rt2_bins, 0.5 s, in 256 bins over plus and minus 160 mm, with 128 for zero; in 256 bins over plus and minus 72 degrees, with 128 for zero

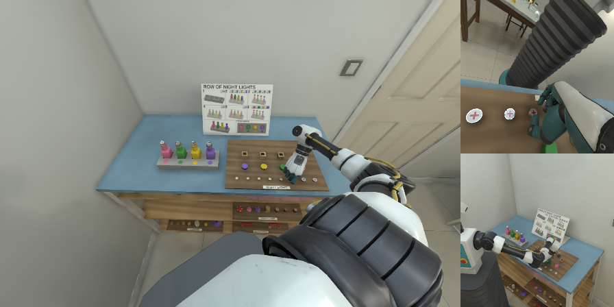R 240 -516 27, 0 1 -100, -45 89 0, 12, tips 18 28 106, 17 66 108, 6 43 74, -10 40 66, -22 39 59. Base. Head -32 49. Camera 57 -47 680, 56 -34 -76, -52 -85 0

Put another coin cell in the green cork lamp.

0 130 128 127 128 128 128 223 128 128 128 128 128 128 128 128 128 128 128 128 128 128 128 128 128 128 128 128
